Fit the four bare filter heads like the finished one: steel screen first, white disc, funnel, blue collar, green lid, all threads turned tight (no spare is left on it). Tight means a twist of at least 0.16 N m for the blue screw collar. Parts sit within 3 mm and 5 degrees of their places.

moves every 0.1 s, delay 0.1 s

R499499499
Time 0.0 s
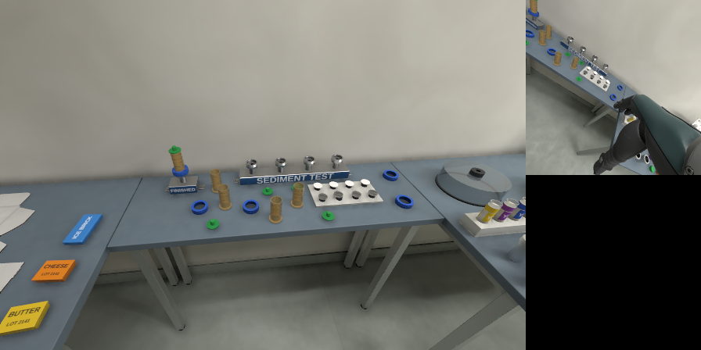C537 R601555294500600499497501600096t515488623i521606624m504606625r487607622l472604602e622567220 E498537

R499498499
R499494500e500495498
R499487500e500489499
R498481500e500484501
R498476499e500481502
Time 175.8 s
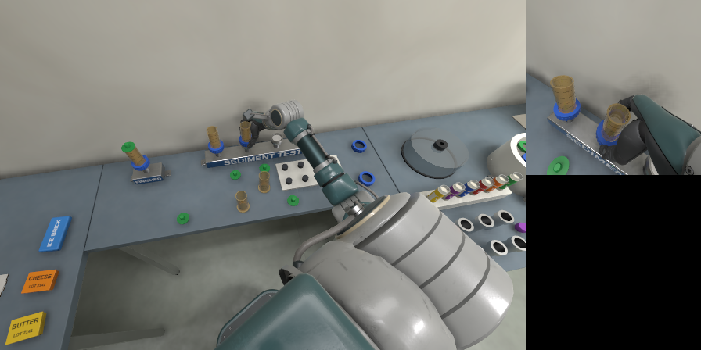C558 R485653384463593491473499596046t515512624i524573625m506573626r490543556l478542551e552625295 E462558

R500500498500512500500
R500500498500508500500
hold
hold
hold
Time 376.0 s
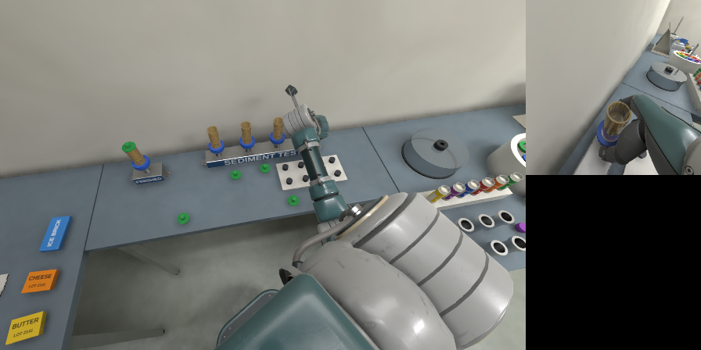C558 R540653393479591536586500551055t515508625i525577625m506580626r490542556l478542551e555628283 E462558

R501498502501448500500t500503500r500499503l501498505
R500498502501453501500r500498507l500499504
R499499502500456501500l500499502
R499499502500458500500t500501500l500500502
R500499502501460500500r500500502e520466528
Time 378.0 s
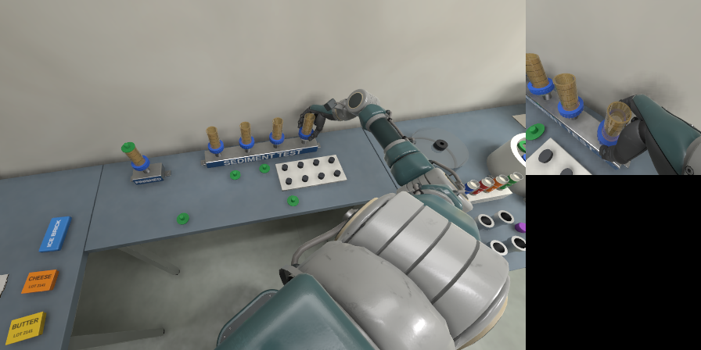C558 R539653393460591487469500595050t515510625i524574626m507577626r490540566l479539559e584603296 E462558

R502499495500537500500t501510499i499496499m500494498r500501498l500500499e496525469
R502499495500541500500t501516498i499493498m499490497r500500497l500500497e487529471
R501499495500542500500t501517498i499490498m499489497r500500497l501500497e474534476
R501499495500544500500r500500497
R501499495500547500500t500515498r500500497l501501498
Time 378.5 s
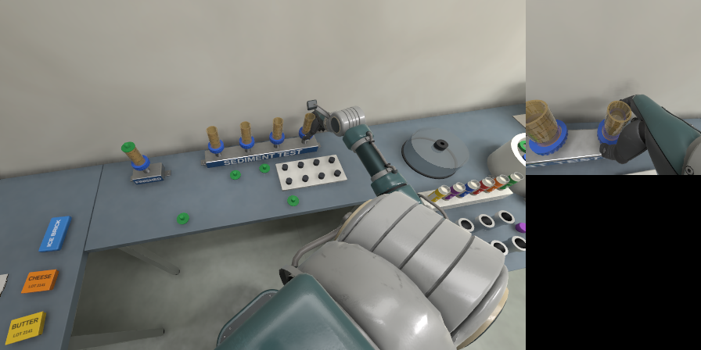C558 R539653393461591517540500592046t516514625i524575625m506576625r490540563l479539557e574619282 E462558

R500499495499551500500r500500497l500500498
R499499496499555500500t499516498r500500497l500500498e428525511
R498499496499558500500t498516498r500500497l500500498e426514523
R498499497499556500500e432503530
R497499497499546500500i499493499r500501498l500501498
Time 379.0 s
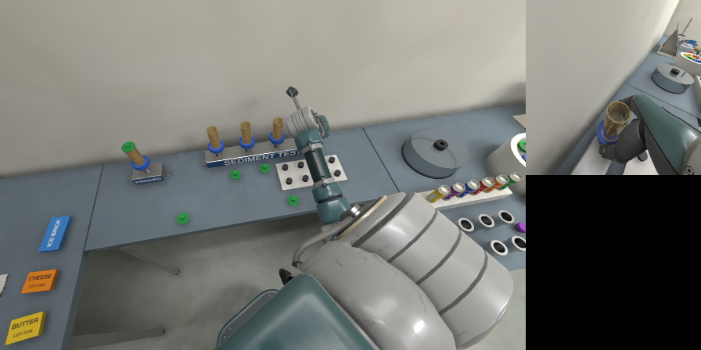C558 R540653393492590542598500519046t515512625i524573625m506574625r491540559l479540553e539630289 E462558

R498498498499533499500
R499499498500520499500
R499499498500511500500t500518497m500492498r499501499l500501499
hold
hold
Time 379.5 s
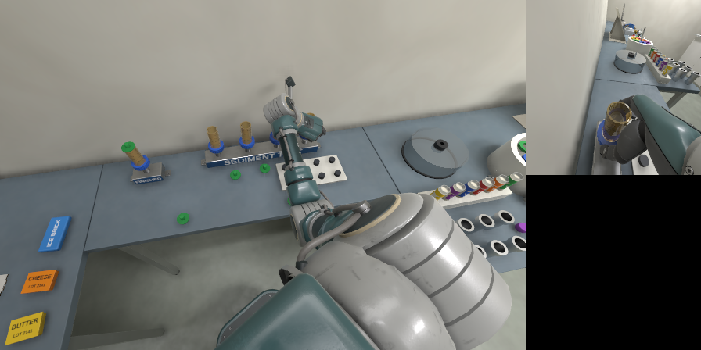C558 R540653393507591542599500484046t514513624i524573625m506575625r490541557l478541551e527627296 E462558

Rr500502499l500501499
hold
Rt500511499i499496499m500495499r500501500
Rt500502500i500499500m500499500r500499501l500499501
R501499499500495500500t500499500i500501500m500501500
R501499499500484500500t500499500i500501500m500501500
R502499499501471500500t500498500i500502500m500502500
R504499499501456500500t500498500i500503500m500503500e552507471
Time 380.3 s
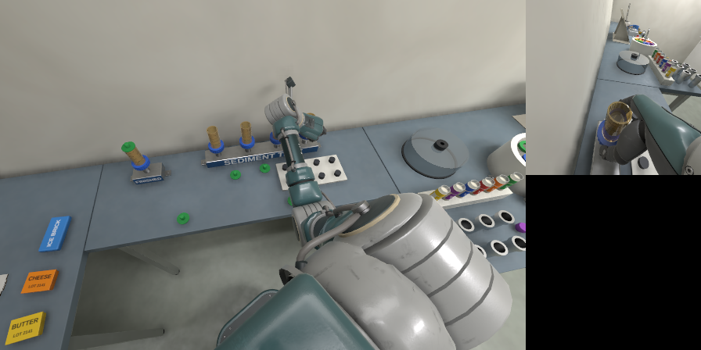C558 R540653393501591542600500499050t515511624i524575625m506577625r490542557l478541552e533630291 E462558

R504499500501446500500t499496500i500504500m500504500e568499471
R503498501501442500500e576488477
R502497501501444500500t500499500i500504500m500503500r500499502l501500501
R500497502501448500500t500503500l501498503
R499498502501452501500t501504500r500499506l501498506
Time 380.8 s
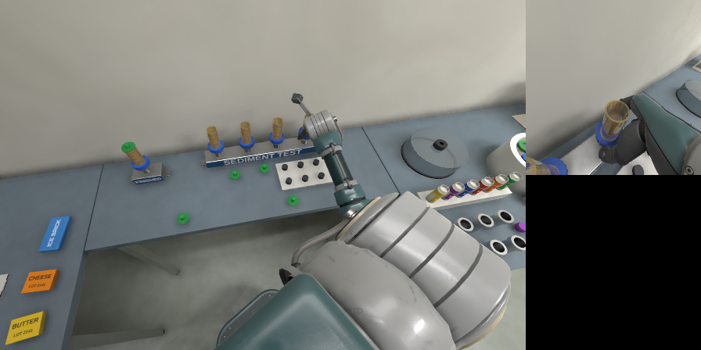C558 R540654393467591525560500580059t514507624i524580625m506581625r490541558l478541552e568623282 E462558

R499498502501455501500
R499498502501457501500t500502500r500500503
R499498502501459501500r500500502l500500502e522465530
R499498503501462500500t500501500r500500502
R499498502501466500500r500500502l500500502
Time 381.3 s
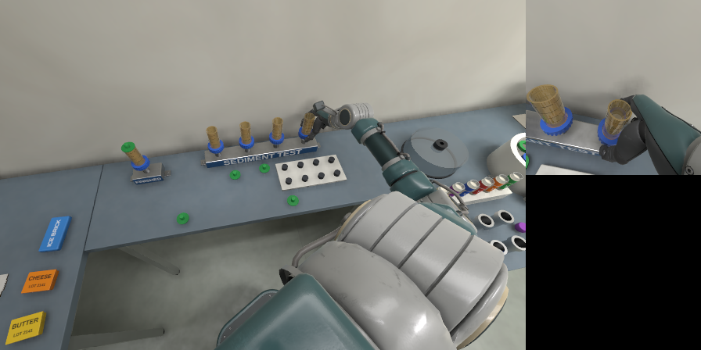C558 R539654393459591493486501599056t515511625i524581625m506582625r490540564l478539558e584604294 E462558

R499497501501476501500r500500502
R499498500501486501500
R499498499500493500500
hold
hold
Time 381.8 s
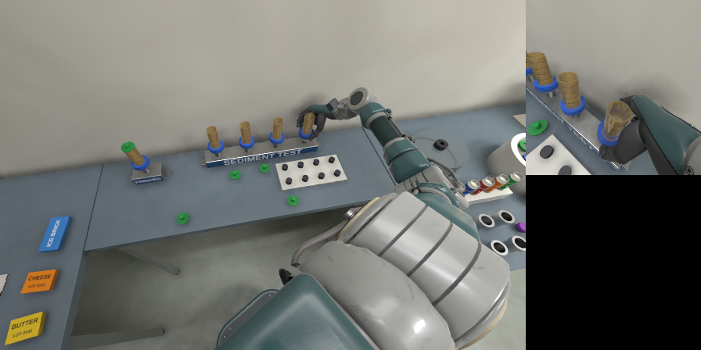C558 R539653393462591481455500589056t515511625i524581625m506582625r490540566l478539560e581602301 E462558

hold
R500499498501501500500i499495500m500495500
hold
R499499498500501500500i500495500m500495500
R499500498500502500500i500495500m500495500
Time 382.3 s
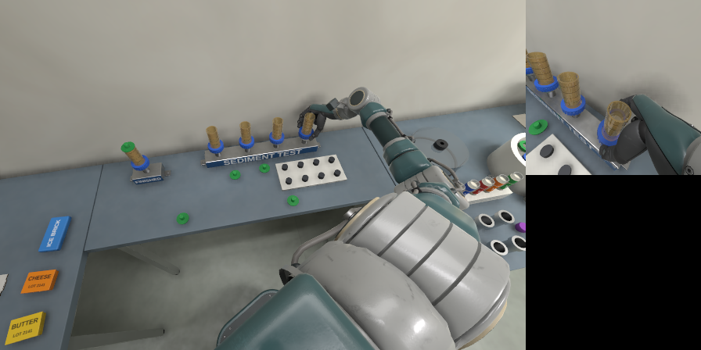C558 R539653393462591482456500590051t515511625i524576625m506577625r490540566l478539560e581602300 E462558

R501500498500510500500i500495500m500495500
R502500497499521500500i500495500m500499500e507506482
R502500495499531500500t500505500i500499500m500498499l501500499e502517472
R502500494500538500500t501512499i499496499m500495498r500500497l501501498e496524468
R502500494500542500500t501518498i499492498m500490497l501500497e486529470
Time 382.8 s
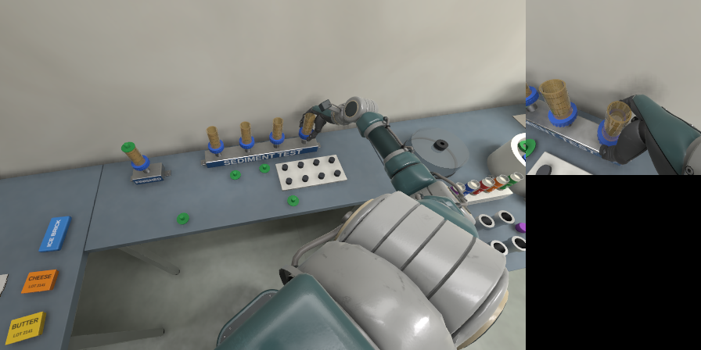C558 R539654393458591498496500600048t515513624i524575626m507577626r490540566l479539559e583608289 E462558

R501499495500543500500i499490498r500500497l501500497e472535475
R501499496500544500500i498489498m499489497r500500497
R501499495499547500500r500500497l500500498
R500499495499552500500i498490498r500500497l500500498
R499500495499557500500r500500497l500500498e426525511
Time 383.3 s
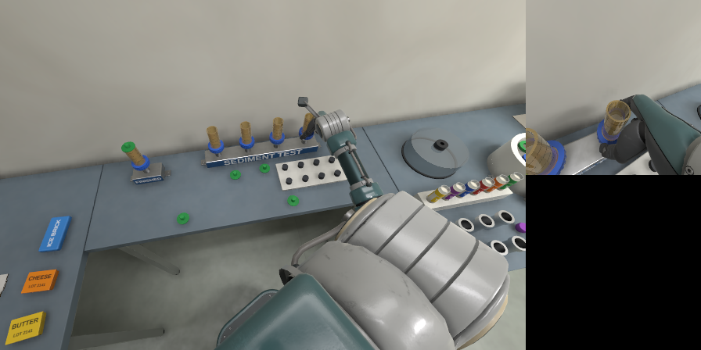C558 R540653393469590530570500571046t516514625i524574625m506575625r490540561l479539555e559627281 E462558

R498500496499559500500e425513523
R498499496499555500500m500491498r500501497l500501498e433501530
R497499497499544499500
R498499498499532499500
R499499498500519500500t499518497i499493499m500493498r499501499l500501499
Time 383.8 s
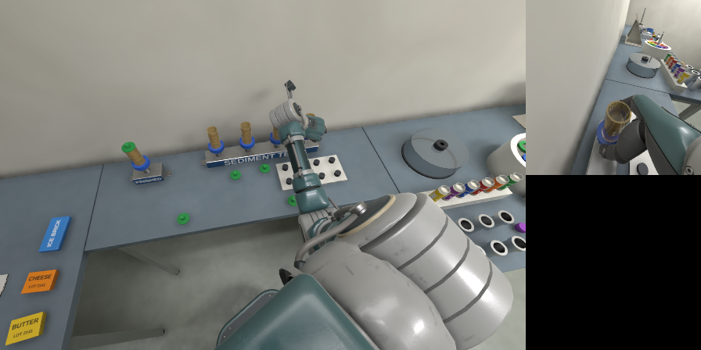C558 R540653393503590542600500492046t516512625i524573625m506574625r491541557l479540552e530629294 E462558

R499499499500510500500
hold
Rr500502499l500501499
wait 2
Rt500509499i500496499m500495499
R501499498500497500500t500501500i500499500m500499500r500499500
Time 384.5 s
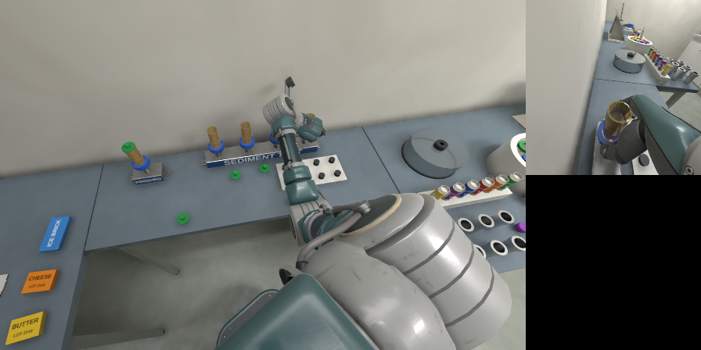C558 R540653393507590542599500484046t515513624i524573625m507575625r490543556l478542551e527627296 E462558

R501499498500488500500t500499500i500501500m500501500
R502499499500476500500t500499500i500502500m500502500
R503499499501461500500t499499500i500502500m500503500l500500501e546509473
R504499499501449500500t499498500i500503500m500503500
R504499500501442500500t499497500i500503500m500503500
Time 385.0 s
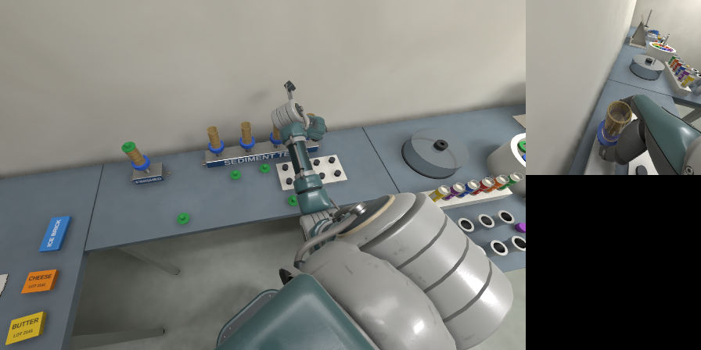C558 R541654393490591541597500526052t515510624i524576625m507578625r490542556l478542551e544631285 E462558

R502498501501442500500e576481484
R500497502501447500500
R499497502501451501500t500502500i500504500m500502500r500499504l501498502
R499498502501454501500t500503500l500499503
R499498502501456501500t500504500r500499507l501498505
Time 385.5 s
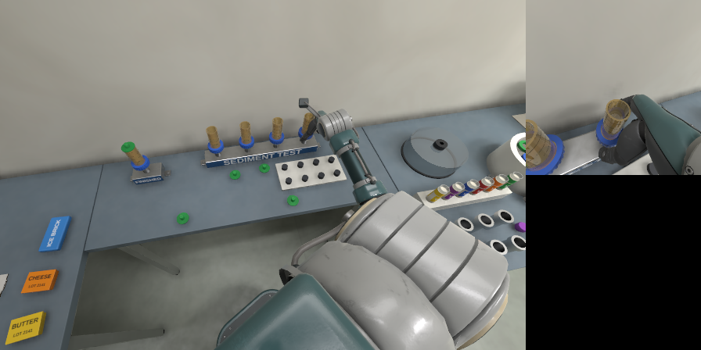C558 R539654393461591514534500594057t515508624i524580625m507581625r490541558l478541553e577616284 E462558

R499498502501458501500r500499505l500500503
R499498503501461501500r500499504l500500503e509473531
R499498503501465500500r500500502l500500502
R498497501501473500500r500500502
R498498500501483500500
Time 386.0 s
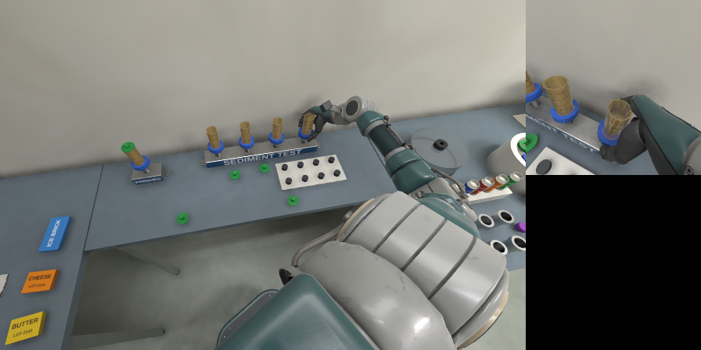C558 R539654393461591486466500594055t515511624i524582625m507582625r490540565l478540558e582603298 E462558

R499499499500491501500l501500501
hold
Rt500501500l501499501
hold
Ri500499500
Rt500505500i500495500m500495500
R500498498501501499500
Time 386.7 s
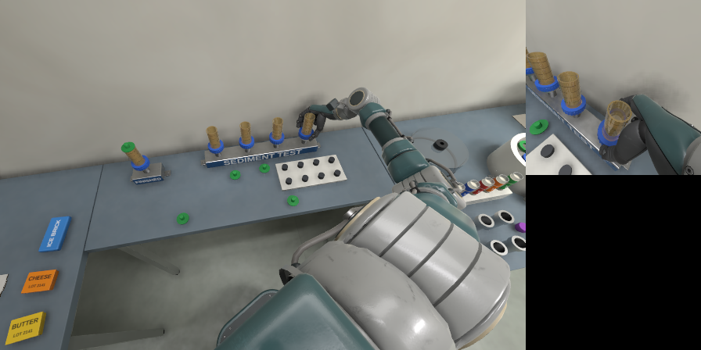C558 R539654393462590481455500590055t515511624i524581625m507581625r490540566l479539559e581603301 E462558

Rt501500500i500495500m500495500
R500498499t500499500i500495500m500495500
R500499499500507500500i500495500m499500500
R501499498499517500500t500501500i499500500m500499500
R502499495499527500500t501509499i499499499m500497499r500500499l500500499e505513475
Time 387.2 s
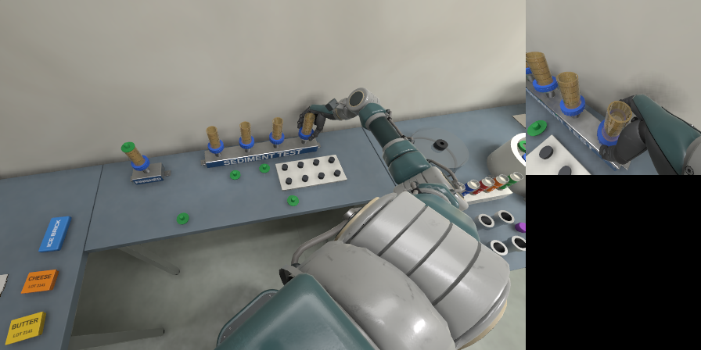C558 R539654393461591484462500593050t515511625i524574625m506577625r490540566l479539559e583603297 E462558

R502499495500535500500t502516498i499495499m500493498r500500497l500500498e498522469
R502500495500540500500t501518498i499491499m500491498l501500497e489528469
R501499495500543500500i499490499m500490498r500500497e477533474
R501499496500544501500r500500497l501500497
R501499496500545501500t500515498m499489497r500500497
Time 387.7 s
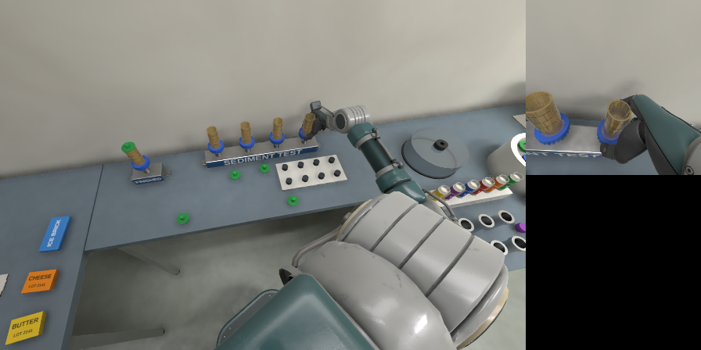C558 R539653393460591512528500596046t515515624i524576626m507577626r490540563l479539556e574618283 E462558

R500499496499550500500m499490497r500500497l500500498
R500500496499555499500r500500497l500500498
R499500496499558499500e425517518
R498500497499557500500t500517497i499492498m500492498r500501498l500501498e430504528
R498499498500548500500
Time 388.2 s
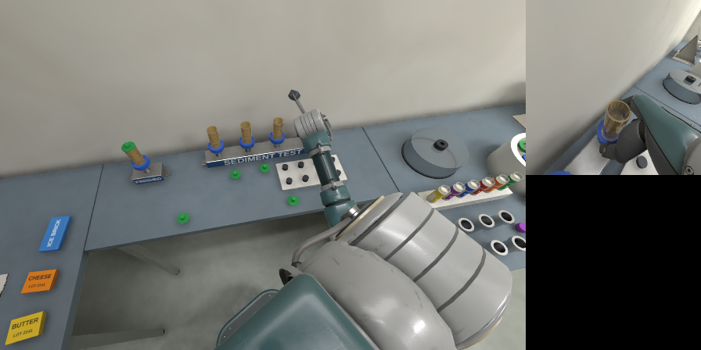C558 R540653393485590540594500533046t516514625i524574626m506576625r491540558l479539553e539631287 E462558

R498499498500537499500
R499499498499524499500i499493499r499501499l500501499
R500499499499514500500
R500499499500506500500
Rr500502499l500501499
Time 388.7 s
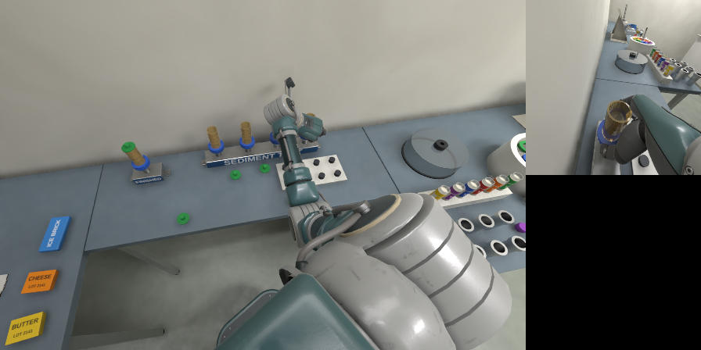C558 R540653393507591542599500484046t515513624i524574625m506575625r490541557l478541551e526627296 E462558

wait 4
R501499499
hold
hold
Rt501509499i499497499m500496499
R501499499500497500500t500501500i500501500m500499500
R501499499500487500500t500499500m500501500
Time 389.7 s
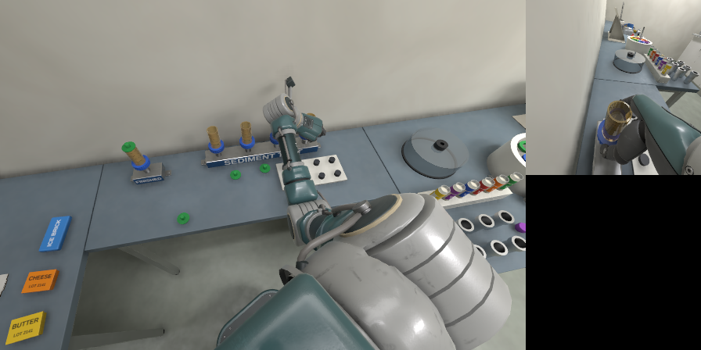C558 R540653393507591542599500484047t515513624i524574625m506575625r490543556l478542550e526628296 E462558

R502499499501476500500t500499500i500502500m500502500e528508482
R503500499501461500500t500498500i500502500m500503500
R504499499500449500500t499498500i500503500m500503500
R504498499501443500500t499498500i500503500m500503500e573494474
R502498501501442500500t499498500e579481484
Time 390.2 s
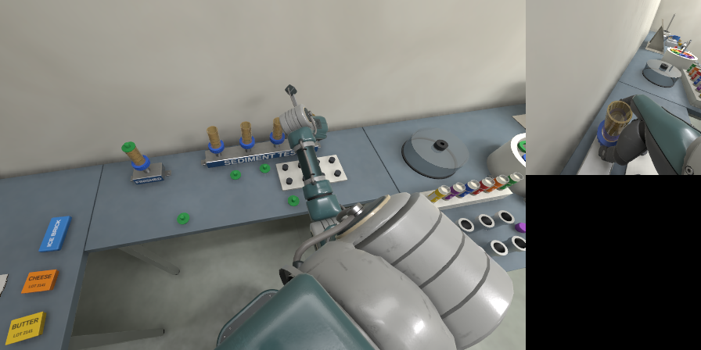C558 R541654393481591537589500545054t515509624i524577625m506579625r490543556l478542550e551630283 E462558

R501498502501446500500
R499498502501451500500t500501500i500503500m500501500r500498502l500499501
R498498502501454500500t500503500m500501500r500497504l501498505
R499498501501456501500t500504500m500501500r500498506l500498504
R499499502500458501500l500500504e527462528
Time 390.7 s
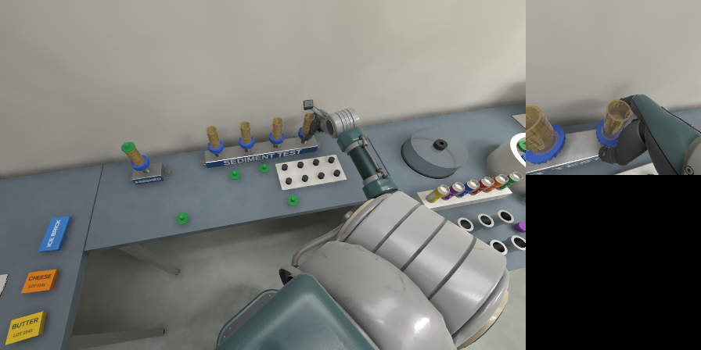C558 R539654393460591508519500598057t515509624i524581625m506581625r490540559l478540553e581612287 E462558

R499499502501461501500l500499504
R498498502501465501500r500500502l501499504
R498498501501473500500r500500502
R499498500501483500500r500500502
R500498499500491500500r500500502
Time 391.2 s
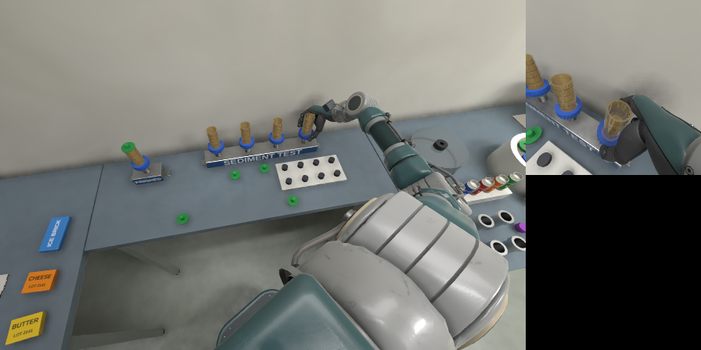C558 R539654393462591483460500592055t515511624i524581625m506581625r490540564l479539559e581603299 E462558

Rt500501500
hold
hold
R499499498i499496500m500497500r500500501l500500501
R499499498501501500500i499495500m500495500
Ri500495500
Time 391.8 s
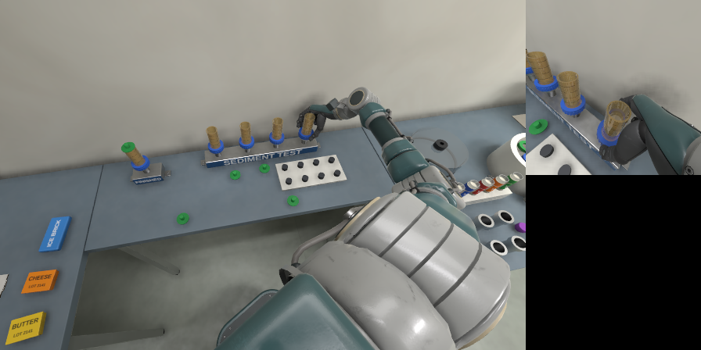C558 R539654393462591481456500590053t515511624i524579625m506580625r490540566l479539560e581603300 E462558

R500499498500502500500i500495500m500495500
R501500498500510500500i500496500m500495500
R501500497500521500500i500501500m500501500
R501500495499531500500t500508500i500499500m500499500r500500499l500500499e502518472
R502500495499538500500t501515499i499495500m500495499r500500497l501500497e493527469
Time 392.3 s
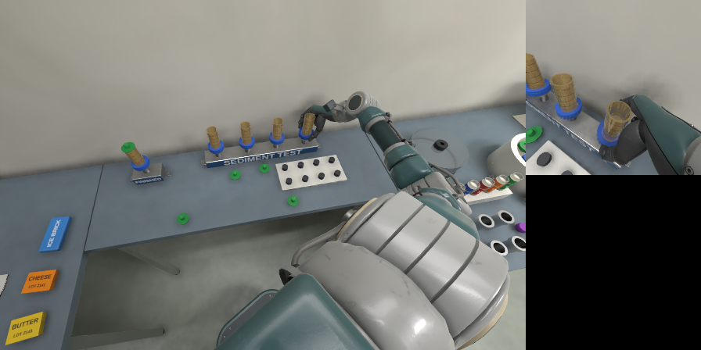C558 R539654393460591490475500597050t515511624i524576625m506577625r490540566l479539560e583606293 E462558

R501500495500542500500t501518498i499491499m500491498e483531470
R501499496500543500500m499490497r500500497l501501497e471534475
R501499496500544501500t501517497i499488498m499488497r500500497l501500497
R501499496500547500500r500500497l500500497
R500500496499552500500r500500497l500500498
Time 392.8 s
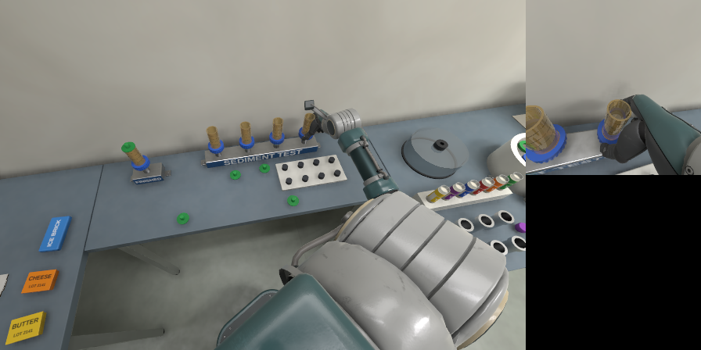C558 R539654393462590521549500587046t516515625i524575626m506576625r490540561l479539555e565625281 E462558

R499500496499556500500i498490498r500500497l500500498e427523512
R498500496499558500500e427511523
R497499497499554500500t500519497m500491498r500501498l500501498e434500531
R497499498499544500500
R498499498499532499500
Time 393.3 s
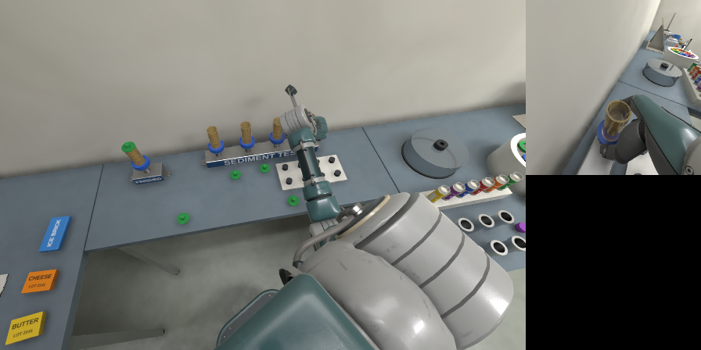C558 R540654393495590543600501509046t514514624i524574625m506575625r491540558l479540552e531630291 E462558

R499499498499520499500t502519497r499501499l500501499
R500499498499510500500
R500500498500504500500
Rt506519497m499490497r500502499l500501499
hold
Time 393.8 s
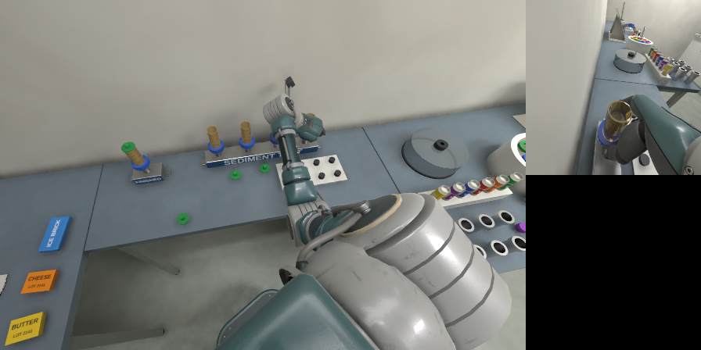C558 R540653393507590542599500484046t512514624i524574625m507576626r490541557l478541551e525628295 E462558

hold
Rt504510499i499495499m500494498
R501500498500497500500t500501500i500499500m500499500r500499500
R501499498500488500500t500499500i500501500m500501500
R502499498500477500500t499499500i500501500m500502500
